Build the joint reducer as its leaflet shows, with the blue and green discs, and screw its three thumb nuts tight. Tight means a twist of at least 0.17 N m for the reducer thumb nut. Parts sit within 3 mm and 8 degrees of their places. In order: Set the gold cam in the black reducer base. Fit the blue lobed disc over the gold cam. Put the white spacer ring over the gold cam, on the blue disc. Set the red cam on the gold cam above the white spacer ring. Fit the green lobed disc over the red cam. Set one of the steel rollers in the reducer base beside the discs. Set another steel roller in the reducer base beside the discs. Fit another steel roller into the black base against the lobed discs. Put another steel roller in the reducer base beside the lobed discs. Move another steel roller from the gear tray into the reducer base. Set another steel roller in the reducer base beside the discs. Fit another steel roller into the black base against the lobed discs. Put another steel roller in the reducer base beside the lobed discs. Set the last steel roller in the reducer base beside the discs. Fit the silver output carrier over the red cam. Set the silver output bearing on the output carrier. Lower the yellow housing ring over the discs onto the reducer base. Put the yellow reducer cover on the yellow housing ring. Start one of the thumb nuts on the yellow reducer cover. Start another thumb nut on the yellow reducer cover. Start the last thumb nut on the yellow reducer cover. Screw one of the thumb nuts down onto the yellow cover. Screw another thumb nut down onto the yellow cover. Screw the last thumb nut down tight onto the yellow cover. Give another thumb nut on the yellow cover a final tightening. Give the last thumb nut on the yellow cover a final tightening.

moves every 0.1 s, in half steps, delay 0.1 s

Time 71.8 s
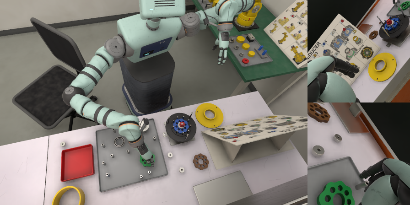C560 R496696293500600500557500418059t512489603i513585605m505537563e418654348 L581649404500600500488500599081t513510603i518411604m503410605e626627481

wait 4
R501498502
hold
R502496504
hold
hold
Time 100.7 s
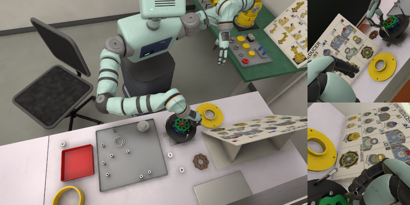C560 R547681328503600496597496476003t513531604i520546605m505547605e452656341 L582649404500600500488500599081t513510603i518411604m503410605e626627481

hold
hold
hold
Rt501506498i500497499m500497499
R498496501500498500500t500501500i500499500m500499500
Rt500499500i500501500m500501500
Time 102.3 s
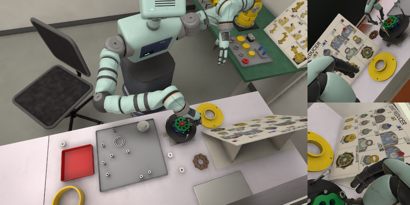C560 R544674326504600496597496475019t513524604i520555606m505555606e449652340 L582649404500600499488500599081t513510603i518411604m503410605e626627481

R405512466503512501500
R403520465501512502500
R403522467501512502500
R405522466503512501500
R405522466503512503500
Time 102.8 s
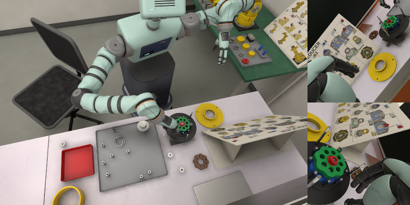C560 R518677317503600497593496465019t513524604i520555606m505555606e426652345 L581649404500600500488500599081t513510603i518411604m503410605e626627481

R405522466502512504500
R405522466501512502500
R406520468503512501500
R406520468503512501500
R408520467501512502500
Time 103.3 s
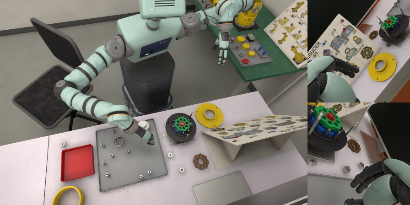C560 R492684308502600499589498454019t513524604i520555606m505555606e407650354 L581649404500600500488500599081t513510603i518411604m503410605e626627481

R415520469502512504500
R439522480502508504500
R465522489501504502500
R483512496
R496502502
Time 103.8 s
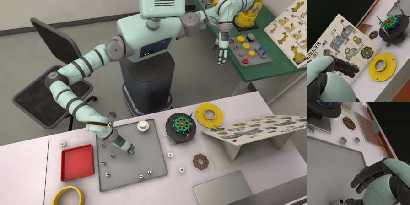C560 R473691301500600500585500447019t513524604i520555606m505555606e399647362 L581649404500600500488500599081t513510603i518411604m503410605e626627481

hold
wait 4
R501496502
hold
hold
R499518503t500497500i500502500m500502500
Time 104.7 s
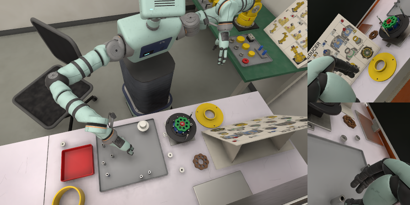C560 R473691301500600500585500447019t513524604i520555606m505555606e399647362 L581649404500600500488500599081t513510603i518411604m503410605e626627481

R499536503
R501538502i500502500
R501530502
R499516503
hold
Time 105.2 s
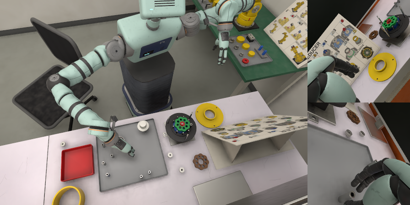C560 R473699301500600500585500447024t512521604i520557606m505557606e399650361 L581649404500600500488500599081t513510603i518411604m503410605e626627481

hold
hold
Rt500505501i500494500m500494500
Rt500505501
Rt500505500i500494500m500494500
Rt500507499i500494499m500494499
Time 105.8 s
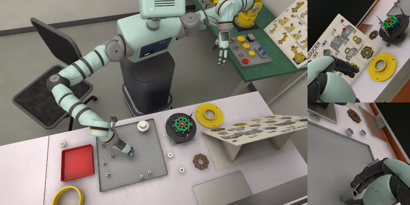C560 R473700301500600500585500447017t513524605i520554606m505553606e399650361 L581649404500600500488500599081t513510603i518411604m503410605e626627481

Rt500507500i500494500m500494500
Rt500505500i500494500m500494500
Rt500501500i500495500m500495500
Rt501505498i499498499m500498498
Rt501511496i499497498m500497497
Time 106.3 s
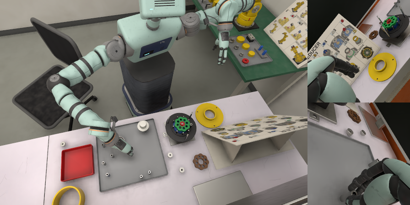C560 R473700301500600500585500447005t512529605i520547606m506547606e399650361 L581649404500600500488500599081t513510603i518411604m503410605e626627481

R502492504t502516494i499496497m499495496
R510476509t501514495i499494497
R525460513500498500500i498493497m499493497
R550456526500494500500
R575458540500492500500
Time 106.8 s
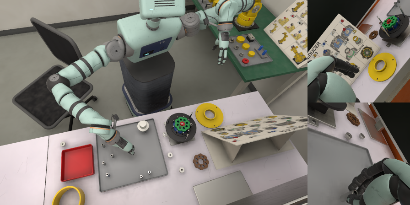C560 R476696302500600500585500447002t513532604i520547605m505546605e400650361 L581649404500600500488500599081t513510603i518411604m503410605e626627481

R586458544500490500500
R588456543499490498500
R586456544499490498500
R586458544500490500500
R586458544500490500500
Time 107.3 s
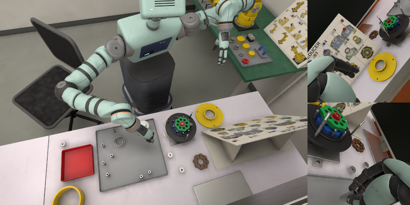C560 R499685313500600500589500455002t513531604i520547605m505546605e411652352 L581649404500600500488500599081t513510603i518411604m503410605e626627481

R586458544500490500500
R583458543499490498500
R578462541501492497500
R556480530502494499500
R534496518500496500500
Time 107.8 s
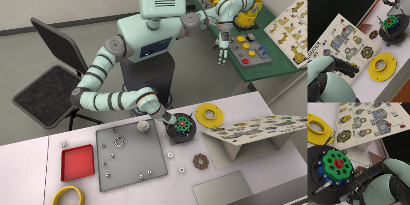C560 R522675324500600500593500463002t513531604i520547605m505546605e430650343 L581649404500600500488500599081t513510603i518411604m503410605e626627481

R515502509499498498500
hold
hold
hold
hold
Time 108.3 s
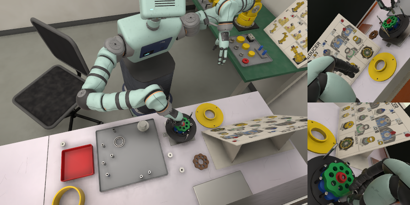C560 R527675326500600500594500465002t513531604i520547605m505546605e435650342 L581649404500600500488500599081t513510603i518411604m503410605e626627481

hold
hold
R496496502t500512496
hold
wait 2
R496504502496500495500
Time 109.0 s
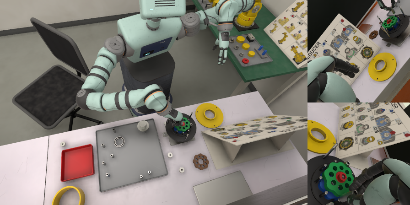C560 R527675326500600500594500465003t512531604i519547605m505546605e434650342 L581649404500600500488500599081t513510603i518411604m503410605e626627481

R496510502492500492500
R497508503493500494500
R499504503
hold
hold
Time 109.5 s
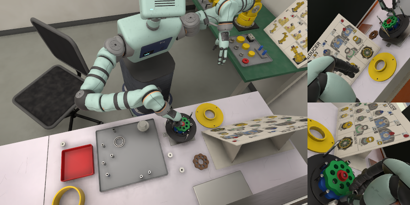C560 R526677326504600496593495465003t512531604i519547605m505546605e432653343 L581649404500600500488500599081t513510603i518411604m503410605e626627481

R499500503
R498504501
R498510501
R499514503
R499516503
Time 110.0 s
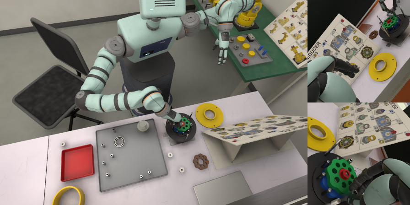C560 R526679326504600496593495465003t512531604i519547605m505546605e432654343 L581649404500600500488500599081t513510603i518411604m503410605e626627481

R498516501
R498510501
hold
hold
hold
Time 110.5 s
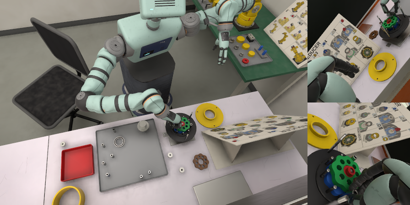C560 R526682326504600496593495465003t512531604i519547605m505546605e431656343 L581649404500600500488500599081t513510603i518411604m503410605e626627481

Rt500506498i500496499m500497499
R499496503500498500500t499500500i500499500m500499500
Rt500499500i500501500m500501500
R498496501500500500500t500499500i499502500m500502500
Rt500498500i500503500m500502500
Rt500498500i500503500m500503500
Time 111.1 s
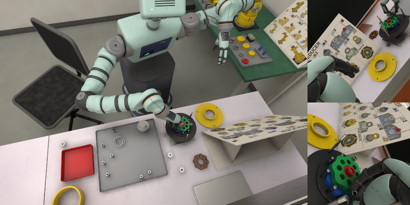C560 R526682326504600496594495465006t512529604i520549605m505548605e431656343 L581649404500600500488500599081t513510603i518411604m503410605e626627481

R499496503t500494500i500506500m500507500
R496492502500502500500t501496500
R488474503t501497500i500503500
R473460503500504500500
R442476503502508499500t500499500m501500500
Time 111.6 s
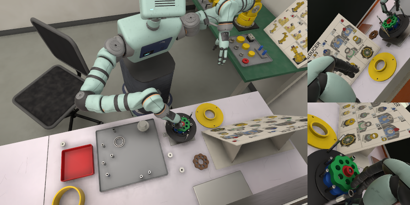C560 R525680326504600496593495464018t513524604i520555605m505555606e431654343 L581649404500600500488500599081t513510603i518411604m503410605e626627481

R412502503503512501500
R397514502503514501500
R394516501503514501500
R395516503503514501500
R397516502503514503500
